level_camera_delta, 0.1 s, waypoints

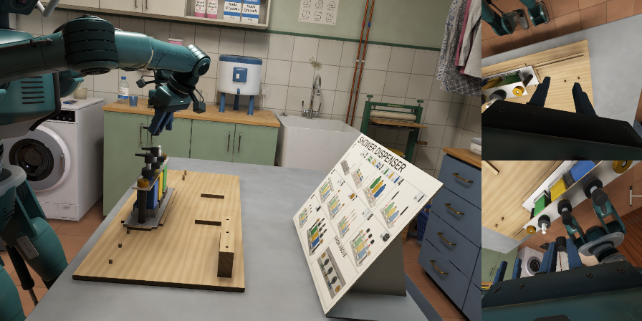R -204 201 994, -45 87 20, -40 0 -91, 19. L -227 243 1220, 0 100 0, 44 0 90, 44. Base. Camera 426, 3 26 97, 99 -10 0

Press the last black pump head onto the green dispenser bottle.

R503522541500492500481 L500500499500499500500 B500500500
